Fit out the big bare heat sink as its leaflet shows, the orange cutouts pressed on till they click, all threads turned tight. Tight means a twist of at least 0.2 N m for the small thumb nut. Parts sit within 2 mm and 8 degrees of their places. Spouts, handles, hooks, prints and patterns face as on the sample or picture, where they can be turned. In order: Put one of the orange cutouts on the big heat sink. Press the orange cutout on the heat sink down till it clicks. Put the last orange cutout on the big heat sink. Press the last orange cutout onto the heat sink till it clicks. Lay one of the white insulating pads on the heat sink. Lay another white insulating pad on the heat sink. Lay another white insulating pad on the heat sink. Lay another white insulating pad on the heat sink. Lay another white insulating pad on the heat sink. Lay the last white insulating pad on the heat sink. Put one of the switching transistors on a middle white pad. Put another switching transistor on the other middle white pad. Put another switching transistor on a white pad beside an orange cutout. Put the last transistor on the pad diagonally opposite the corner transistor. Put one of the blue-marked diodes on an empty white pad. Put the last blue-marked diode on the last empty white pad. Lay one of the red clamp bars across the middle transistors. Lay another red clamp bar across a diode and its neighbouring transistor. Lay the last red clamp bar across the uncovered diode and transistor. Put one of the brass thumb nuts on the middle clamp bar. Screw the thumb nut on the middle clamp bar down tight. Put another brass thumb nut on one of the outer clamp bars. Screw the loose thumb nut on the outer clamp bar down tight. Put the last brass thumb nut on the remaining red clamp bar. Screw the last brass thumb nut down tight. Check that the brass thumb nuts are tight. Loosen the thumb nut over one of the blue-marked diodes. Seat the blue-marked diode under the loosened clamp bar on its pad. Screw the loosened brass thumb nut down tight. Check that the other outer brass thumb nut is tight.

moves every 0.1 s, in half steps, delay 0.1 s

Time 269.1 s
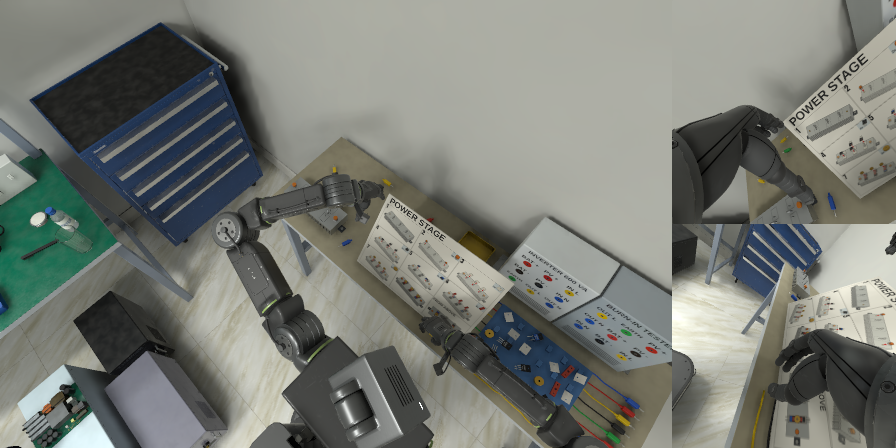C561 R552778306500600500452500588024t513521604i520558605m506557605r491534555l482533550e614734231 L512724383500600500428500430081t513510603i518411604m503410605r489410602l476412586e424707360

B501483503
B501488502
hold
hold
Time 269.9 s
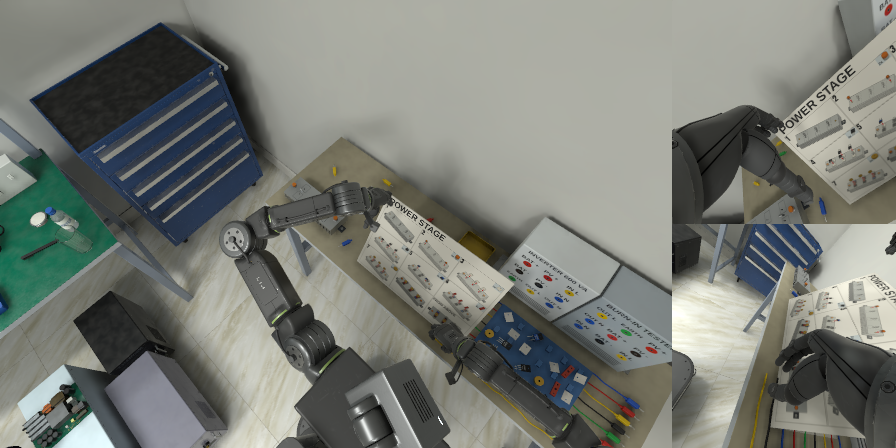C561 R557778302500600500451500587024t513521604i520558605m506557605r491534555l482533550e620734227 L516724379500600499429500430081t513510603i518411604m503410605r489410602l476412586e429707354

hold
Rt499498501i499503501m499498499
Rt500489502i498513502m499489491
Rt499479501i495523501m499480476
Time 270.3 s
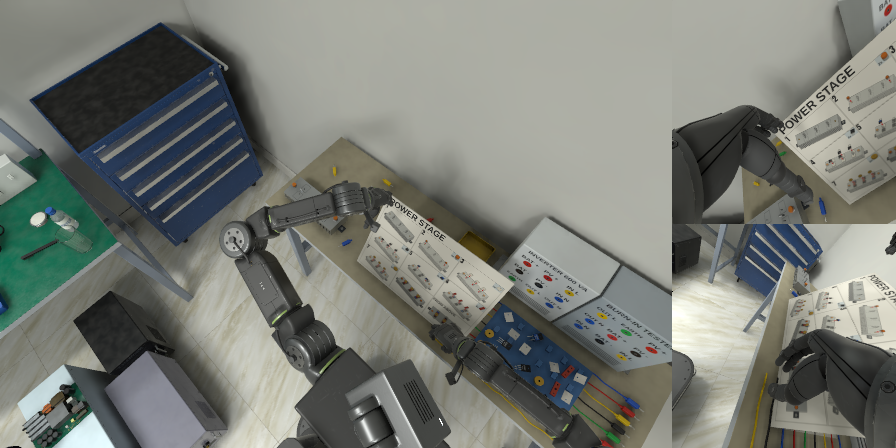C561 R557778302500600500451500587024t513521604i520558606m505557605r491534555l482533550e620734227 L516724379500600499429500430081t513510603i518411604m503410605r489410602l476412586e429707354

Rt500474499i494526498m500483465
Rt500479497i494518496m501493471
Rm501499485
Rm500499494
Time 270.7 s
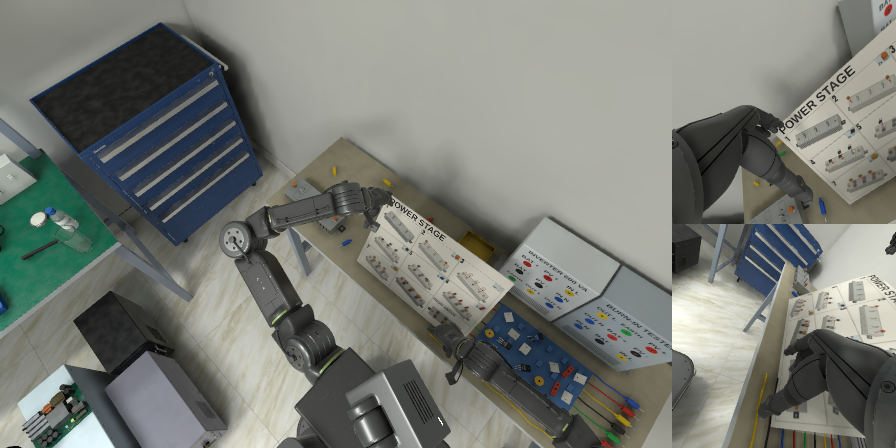C561 R557778302500600500451500587054t512495605i514585605m505537570r491534555l482533550e620734227 L516724379500600499429500430081t513510603i518411604m503410605r489410602l476412586e429707354

Ri500502499m500499496
hold
R504500495t500507501i500496501
R522504491501498498500t500511498i500492497
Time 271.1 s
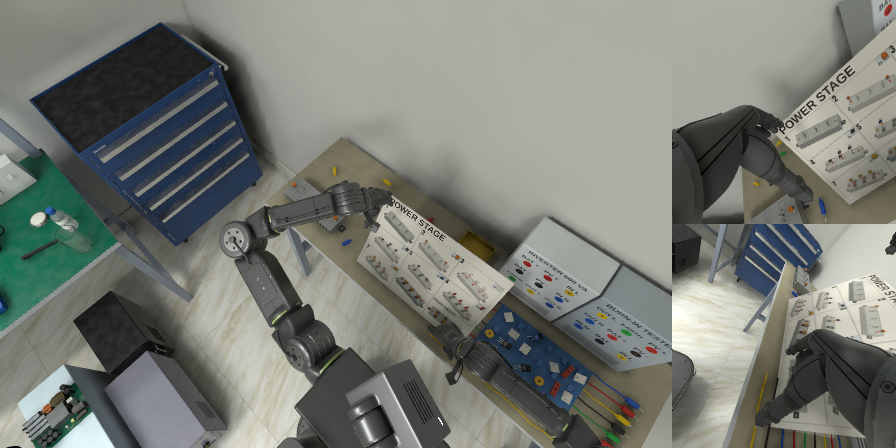C561 R557778302500600500451500587059t512490603i513586605m505536563r491534555l482533550e620734227 L516724379500600499429500430081t513510603i518411604m503410605r489410602l476412586e429707354

R545510484501494498500t500514492i500489491
R576518476502492496500t500513487i500491488
R601524469504488495500t500510489i500492488
R626528467504486495500t501511494i501491494
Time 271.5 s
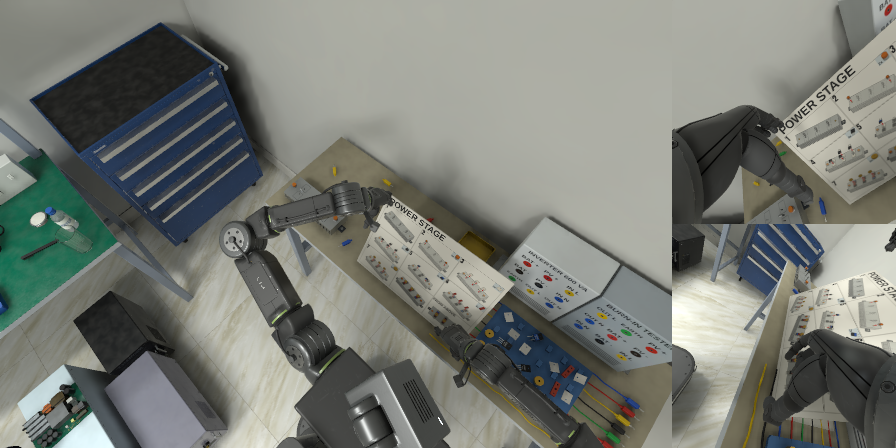C561 R563779300501600500449500586036t513506597i513572598m505536562r491534555l482533550e620734220 L516724379500600499429500430081t513510603i518411604m503410605r489410602l476412586e429707354

R642528472505484494500t500505499i500500499
R651528485503482493500t500505499i500495499m500500499r500500499
R656526499504482491500t500501499i500496499m500501500r501500500
R656526512506482492500t501503499i501497499m500500501r500500501
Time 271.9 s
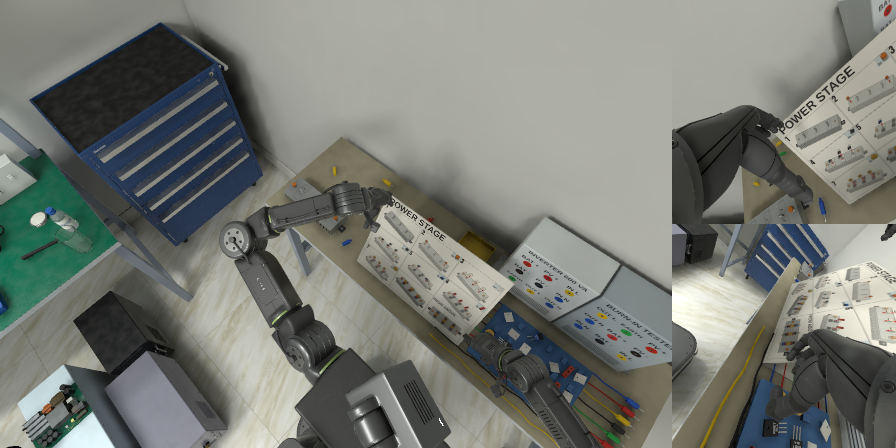C561 R586784295504600503442500581024t513515591i513567592m505536562r491534555l482533550e620733206 L516724379500600499429500430081t513510603i518411604m503410605r489410602l476412586e429707354

R652524517506482492500t500501500i500499500m500500501r500500501
R638520517505484494500t500502500i501495499m500500499r500500499l500500499e502512532
R618516516505486494500t500499500i500498500m500500499r500500499l501500500e502508537
R591512513503490495500t500501499i500497499l501500500
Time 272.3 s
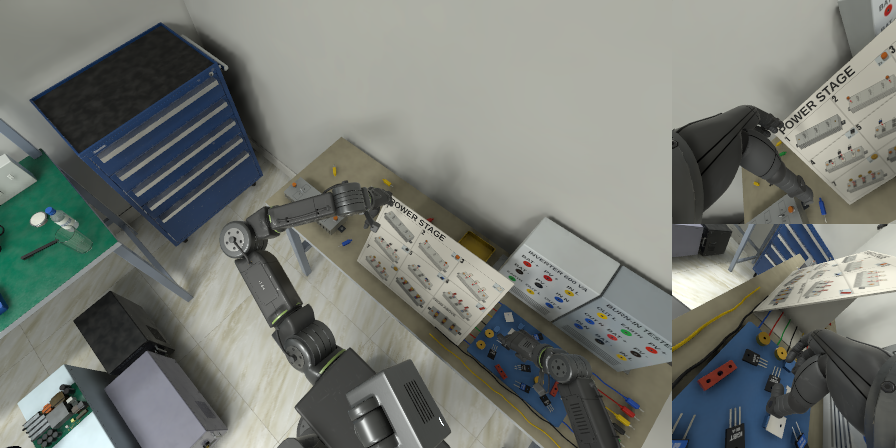C561 R612789298506600507434499575019t513517591i514562591m505537562r492534555l482533550e620735206 L516724379500600500429500430081t513510603i518411604m503410605r489410602l476412586e429707354

R562508510503492495500t501500500i500501501m500500501r500500501l500500501
R533506505
hold
hold
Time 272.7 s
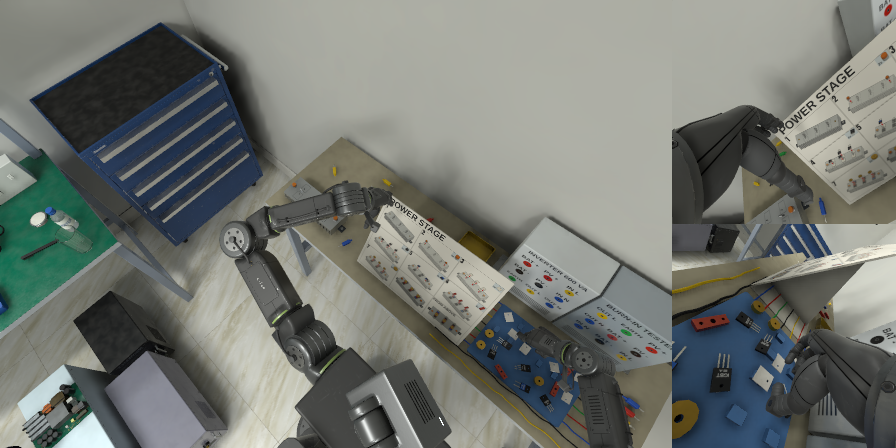C561 R625791300508599509430499571018t514518590i514561592m505537563r492534556l482533550e620736211 L516724379500600500429500430081t513510603i518411604m503410605r489410602l476412586e429707354

hold
hold
hold
R498506499
R498516499
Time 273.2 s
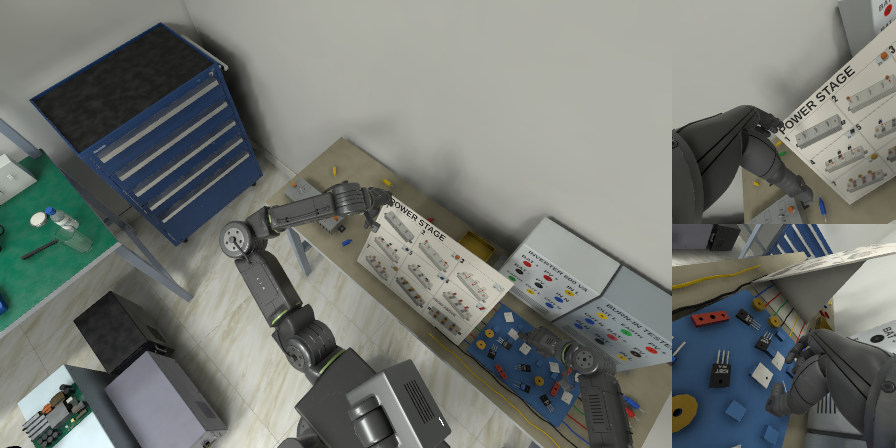C561 R626791300509599509430500571019t514517590i514561592m505537563r492534556l482533550e620736211 L516724379500600499429500430081t513510603i518411604m503410605r489410602l476412586e429707354

R498528499
R497532501
R497530501
R498528499
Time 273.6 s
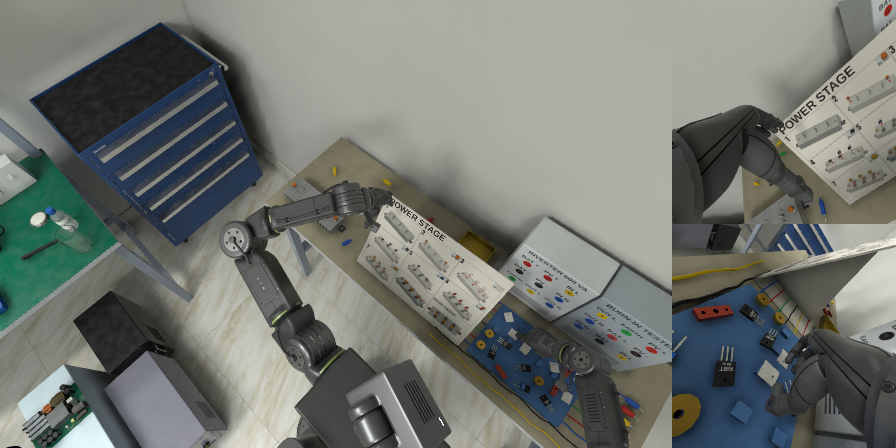C561 R625795300509599509430500571019t514517590i514561592m505537563r492534556l482533550e620738212 L516724379500600499429500430081t513510603i518411604m503410605r489410602l476412586e429707354

R499520497
R499514497
R499508497
hold
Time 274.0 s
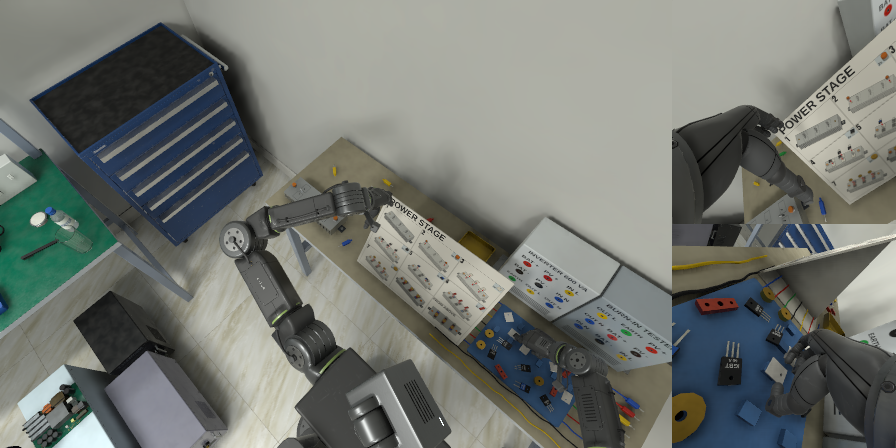C561 R625799300509599509430500571019t514517590i514561592m505537563r492534556l482533550e619740213 L516724379500600499429500430081t513510603i518411604m503410605r489410602l476412586e429707354

hold
Rt500503500i500497500
Rt500505500i500495500
Ri500495500
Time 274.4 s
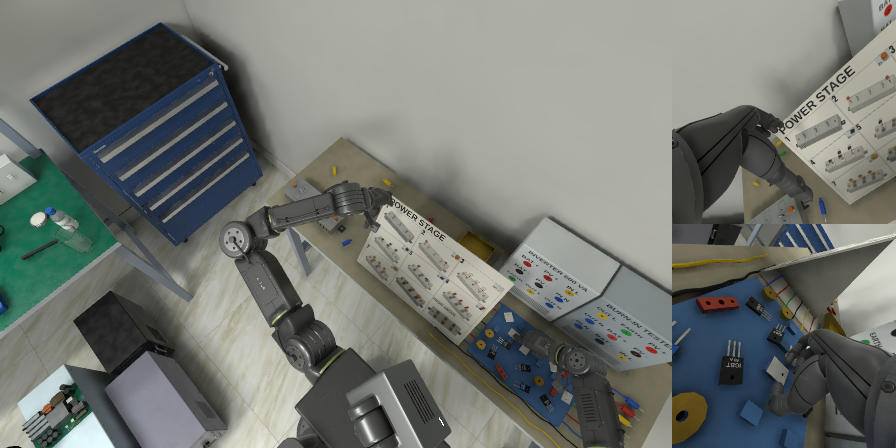C561 R625799300509599509430500571017t514519591i514559592m505537563r492534556l482533550e619740213 L516724379500600499429500430081t513510603i518411604m503410605r489410602l476412586e429707354

Rt500503500i501495500
Rt500502500i501495500
Rt500502500i501495500
Rt500500499i500498499m500500499r500500499l500500499
